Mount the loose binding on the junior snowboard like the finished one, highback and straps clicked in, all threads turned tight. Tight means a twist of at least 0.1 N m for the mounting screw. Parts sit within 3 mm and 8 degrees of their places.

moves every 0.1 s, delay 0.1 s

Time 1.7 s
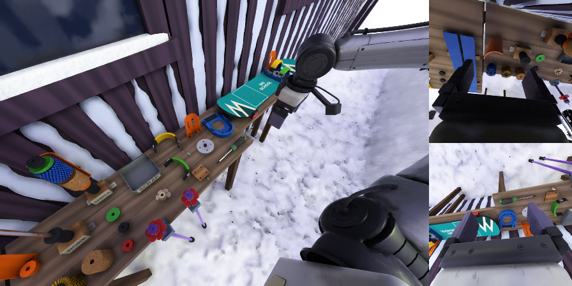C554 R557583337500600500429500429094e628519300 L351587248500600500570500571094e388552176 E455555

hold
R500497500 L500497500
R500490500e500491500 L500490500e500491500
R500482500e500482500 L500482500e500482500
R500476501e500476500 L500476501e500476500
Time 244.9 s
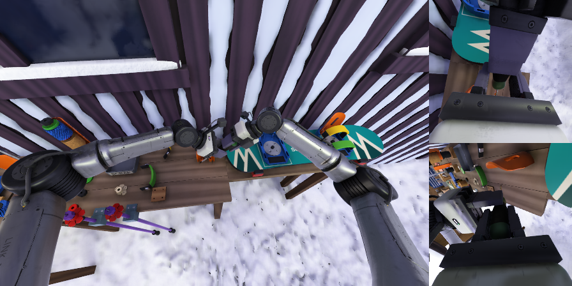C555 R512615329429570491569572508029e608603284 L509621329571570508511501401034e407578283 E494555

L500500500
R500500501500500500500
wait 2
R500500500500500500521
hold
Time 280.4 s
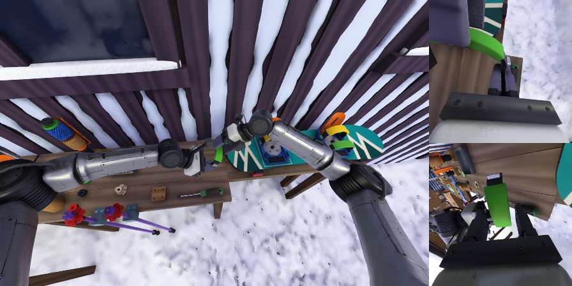C555 R505618329429570494570571507052e605602287 L498630314570571507510500401004e395577276 E494555

R494506499
hold
hold
hold
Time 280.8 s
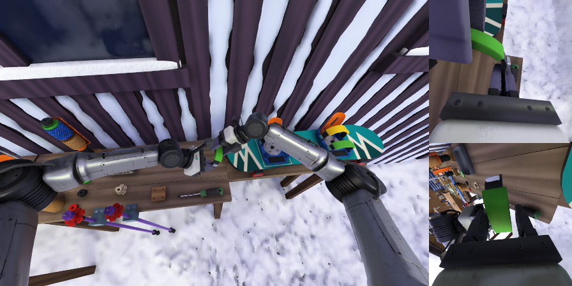C555 R503620329429570494570571507052e603603287 L498630314570571507510500401004e395577276 E494555

R500500500500500500460
R500500500500500500460
R500500500500500500460
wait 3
R500500500500500500460
R500500500500500500460
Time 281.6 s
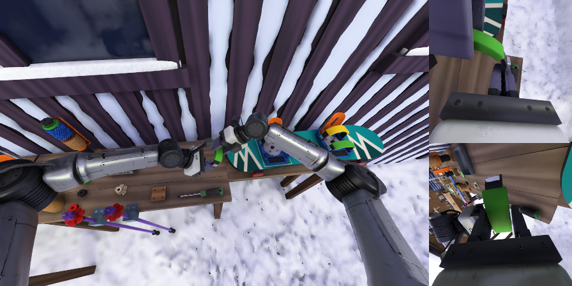C555 R503620328429570494570571507036e603603287 L498630314570571507510500401004e395577276 E494555

hold
hold
hold
hold
L500500500500500500522
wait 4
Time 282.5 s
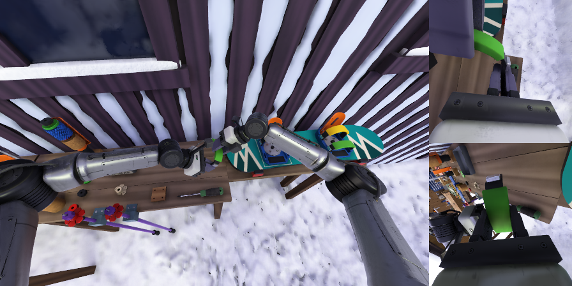C555 R503620328429570494570571507035e603603287 L498630314570571507510500401010e395577276 E494555

hold
hold
hold
R503499500 L499499500
R508497501 L497497500
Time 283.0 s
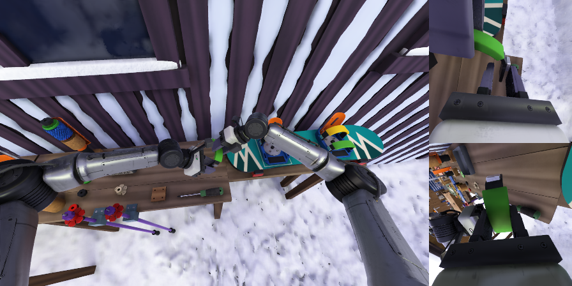C555 R503620328429570494570571507035e603603287 L498630314570571507510500401026e395577276 E494555

R518496501499503499500 L494494499
R529495500496508496500 L490490499
R541497498492515491500 L488487498
R551499495487523487500 L487487498
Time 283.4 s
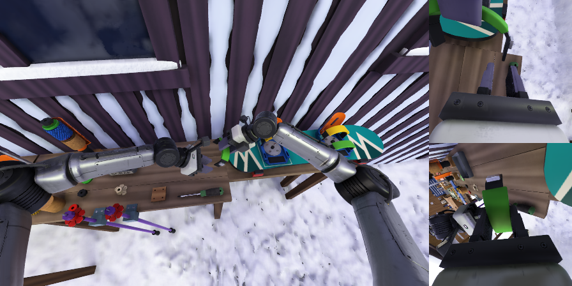C555 R512619329432573496573568499035e608602285 L495627314570571507510500401026e392576275 E494555

R557502493485529484500e537477482 L489489499
R559502492484531482500 L493492499
R559502492483531482500 L496495499
R559502492483531482500
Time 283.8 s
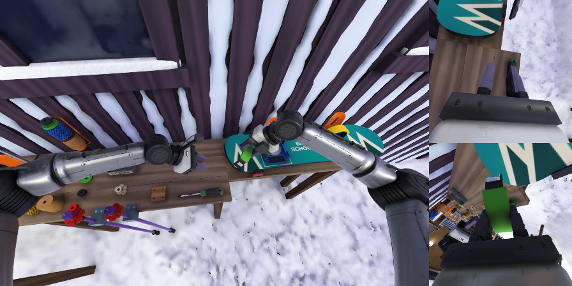C555 R532619326447585504578550461035e622593278 L491623313570571507510500401026e388574272 E494555

R557505496484531482500
R553508503486532483500
R548513513489533483500
R543519524492533483500
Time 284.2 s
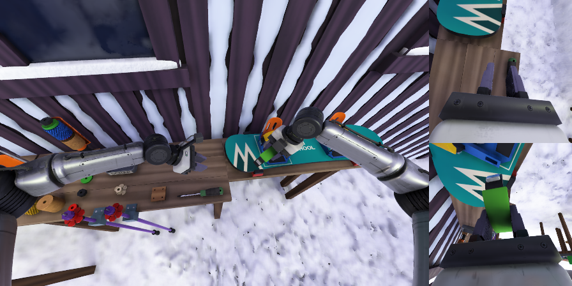C555 R556621324471596502559519421035e631587271 L491622313570571507510500401026e388573272 E494555

R537524531495531484500
R532526534497529485500e487501513
R523524527498522488500
R511519515499512494500
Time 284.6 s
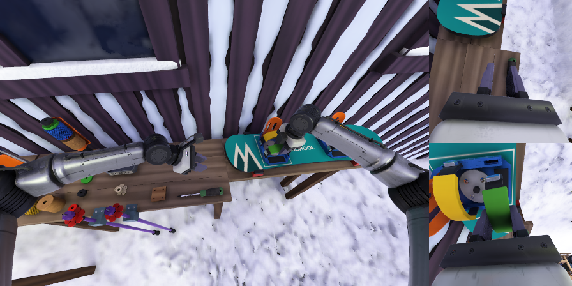C555 R574631337496600500516501401035e629587273 L491623313570571507510500401026e388574272 E494555

R503513504
R500506500
hold
hold
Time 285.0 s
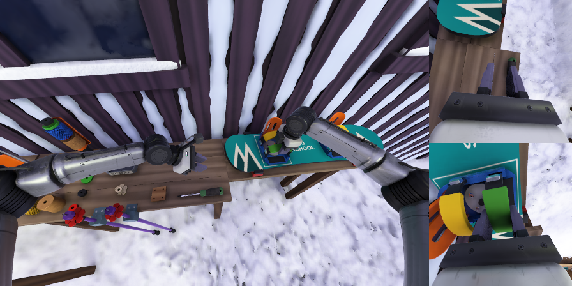C555 R575636339499600500510500400035e627588275 L491623313570571507510500401026e388574272 E494555

hold
L500500500
hold
hold
R500501501500500499500
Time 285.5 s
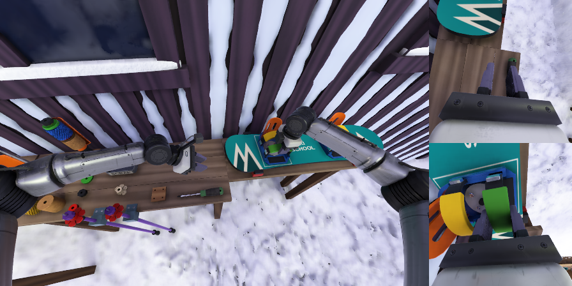C555 R575636339499600500510500400035e626588275 L491623313570571507510500401026e388574272 E494555

R500502500
R500503500500499499500
R501504499
R501505500
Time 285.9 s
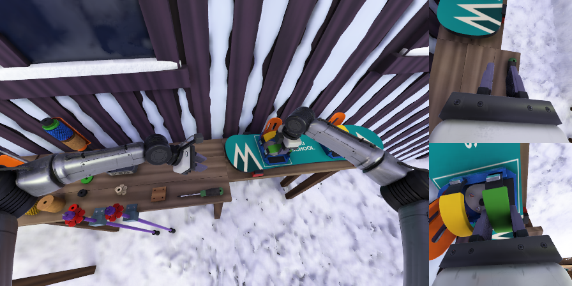C555 R575636339500600500510500401035e626589275 L491623313570571507510500401026e388574272 E494555

R500506500
R500506500
R500506500
R500504500
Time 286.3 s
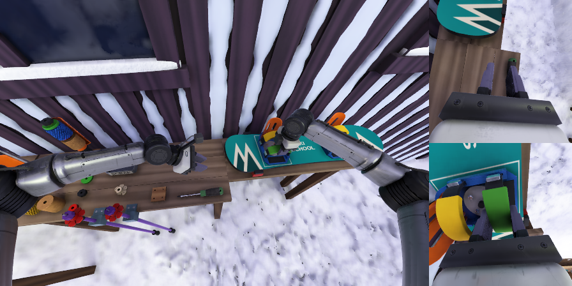C555 R575639339501600500511500401035e626590275 L491623313570571507510500401026e388574272 E494555

hold
hold
hold
R500502500
R500505500
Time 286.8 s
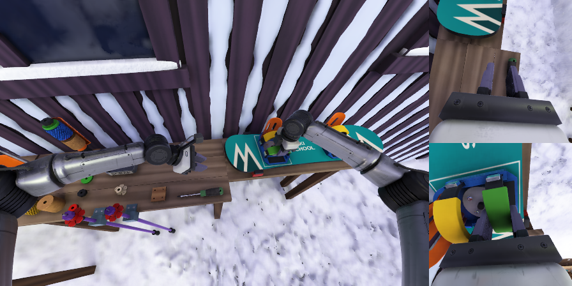C555 R575640339500600500511500401035e626590275 L491623313570571507510500401026e388574272 E494555

R500507500
R500507500
R499509500
R499512500
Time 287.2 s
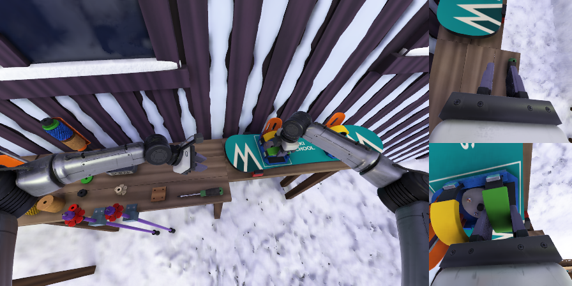C555 R575641339501600501511500401035e626591275 L491623313570571507510500401026e388574272 E494555

R500514500
R500516500
R499517500
hold
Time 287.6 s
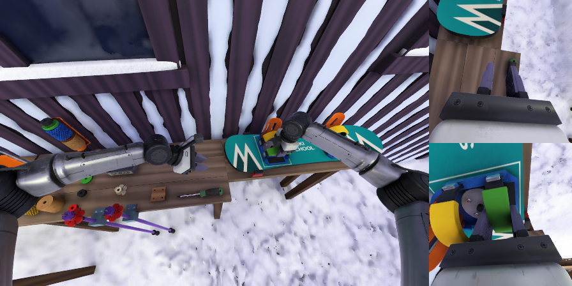C555 R575642339500600500510500401035e625591275 L491623313570571507510500401026e388574272 E494555

hold
R499513501
R499509501
R499504501
R499500501
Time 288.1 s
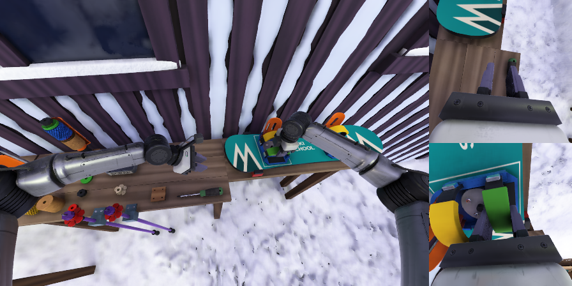C555 R575641339501600500510500401035e626591275 L491623313570571507510500401026e388574272 E494555

R499498501
hold
hold
R499497501500500500514
hold
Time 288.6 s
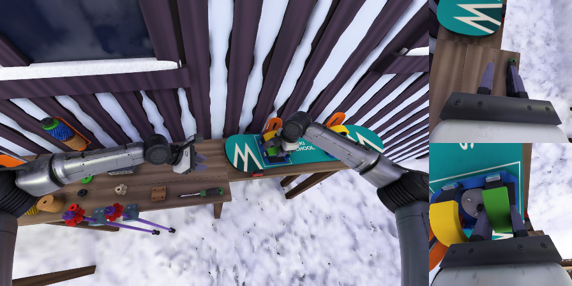C555 R576641339501600500510500401035e626591275 L491623313570571507510500401026e388573272 E494555

hold
hold
hold
hold
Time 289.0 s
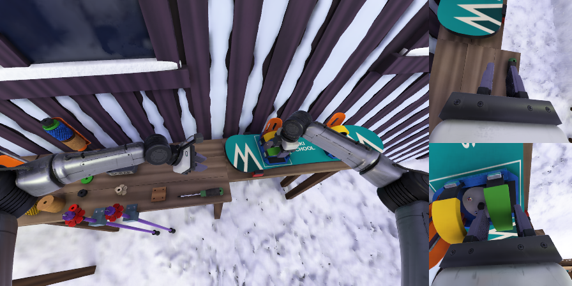C555 R575641339501600500510500401049e626591275 L491623313570571507510500401026e388574272 E494555

R501499500
R501494500
R500484500
R500473499
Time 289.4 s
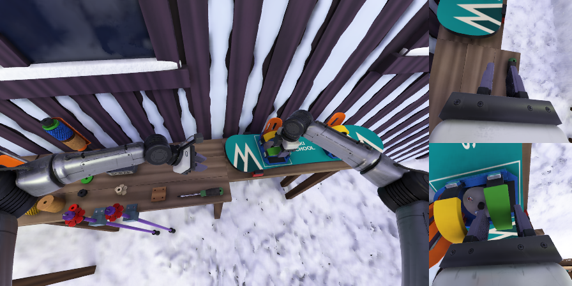C555 R575639339501600500510500401049e626590275 L491623313570571507510500401026e388574272 E494555

R501462498
R501454496
R501452494e505479500
R501454490e506478499
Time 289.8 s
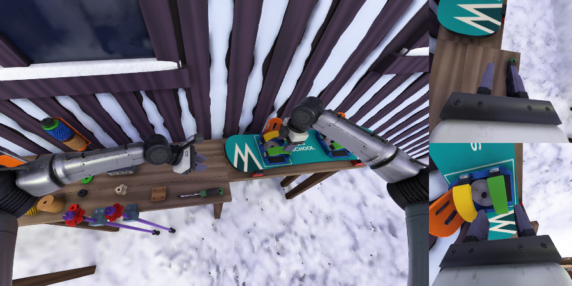C555 R576622338501600500510500401049e627585275 L491623313570571507510500401026e388574272 E494555

R502463481e510484493 Le500498500
R504476470
R504488460
R505497455
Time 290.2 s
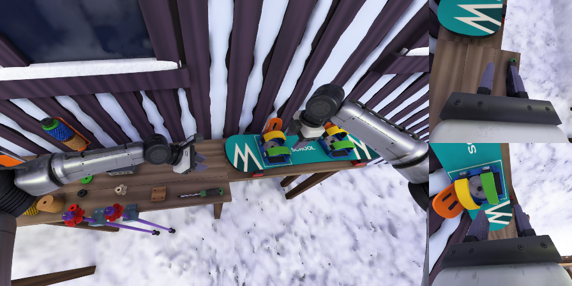C555 R577609329501600501510500401049e631578272 L491622313570571507510500401026e388573272 E494555

R504500463
R502501481
R500501495
hold
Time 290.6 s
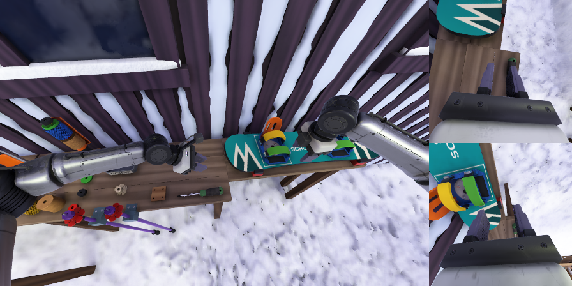C555 R578608317501600500510500401049e638577264 L491622313570571507510500401026e388573272 E494555

hold
hold
hold
R500500501
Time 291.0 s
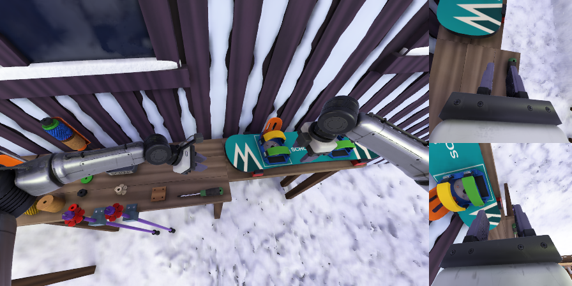C555 R578608317501600500510500401049e638577264 L491622313570571507510500401026e388573272 E494555

hold
hold
hold
hold
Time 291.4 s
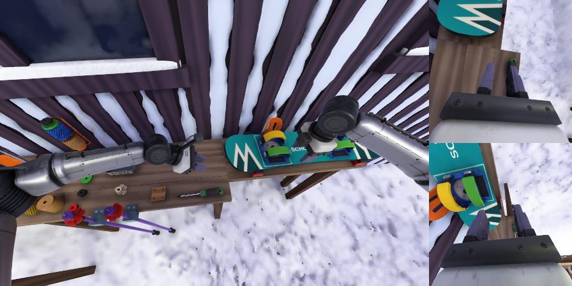C555 R578608317501600500510500401049e638577264 L491622313570571507510500401026e388573272 E494555

hold
hold
hold
hold
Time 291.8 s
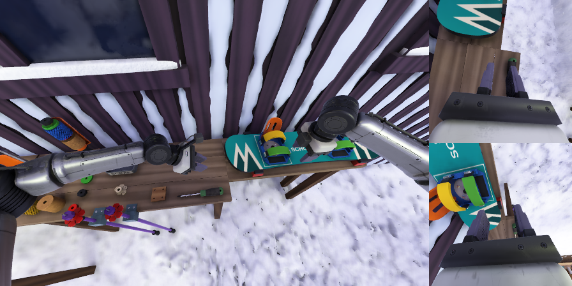C555 R578608317501600500510500401049e638577264 L491622313570571507510500401026e388573272 E494555

done
